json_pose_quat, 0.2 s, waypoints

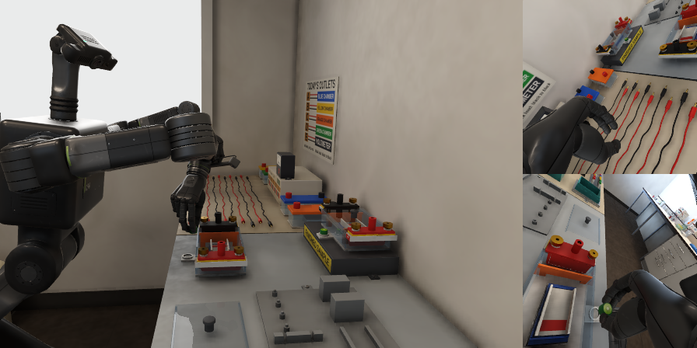R 360 -34 95, 0 0 -100, -41 -91 0, 14, tips 15 32 124, 24 61 125, 6 61 125, -10 42 56, -22 42 51. L 408 427 193, 0 0 -100, -86 50 0, 16, tips 15 -31 125, 24 -62 126, 6 -62 125, -10 -41 66, -21 -39 59. Base. Camera 405 -1056 442, 13 97 -19, 99 -13 3
{"right": {"position": [0.360, -0.034, 0.095], "rotation": [0.001, -0.978, 0.209, 0.000], "gripper": 0.014, "thumb": [0.015, 0.032, 0.124], "index": [0.024, 0.061, 0.125], "middle": [0.006, 0.061, 0.125], "ring": [-0.010, 0.042, 0.056], "little": [-0.022, 0.042, 0.051]}, "left": {"position": [0.408, 0.427, 0.193], "rotation": [0.002, -0.499, 0.867, 0.001], "gripper": 0.016, "thumb": [0.015, -0.031, 0.125], "index": [0.024, -0.062, 0.126], "middle": [0.006, -0.062, 0.125], "ring": [-0.010, -0.041, 0.066], "little": [-0.021, -0.039, 0.059]}, "base": [0.000, 0.000, 0.000]}

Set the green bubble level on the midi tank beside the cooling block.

{"right": {"position": [0.345, -0.040, 0.048], "rotation": [0.001, -0.991, 0.131, -0.001], "gripper": 0.000, "thumb": [0.017, 0.045, 0.119], "index": [0.023, 0.055, 0.123], "middle": [0.006, 0.054, 0.122], "ring": [-0.010, 0.042, 0.057], "little": [-0.021, 0.041, 0.051]}, "left": {"position": [0.409, 0.427, 0.192], "rotation": [0.001, -0.497, 0.868, 0.000], "thumb": [0.015, -0.032, 0.125], "index": [0.024, -0.061, 0.126], "ring": [-0.010, -0.041, 0.065]}, "base": [-0.001, -0.001, 0.000]}
